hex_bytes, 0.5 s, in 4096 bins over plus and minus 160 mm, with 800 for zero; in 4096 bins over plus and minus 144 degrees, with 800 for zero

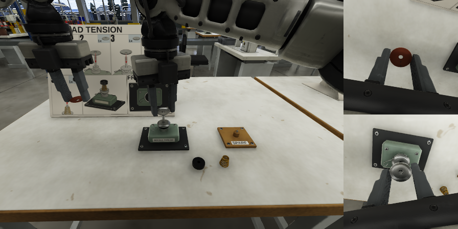R -21 178 296, 0 100 0, 92 0 40, 34. L -235 156 319, 0 100 0, 100 0 2, 34. Base. Head 11 33. Camera 278, 0 55 83, 100 0 0

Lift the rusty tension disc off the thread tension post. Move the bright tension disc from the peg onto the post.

8017F7967800800800BC1800800800800800800BCF800800800800800
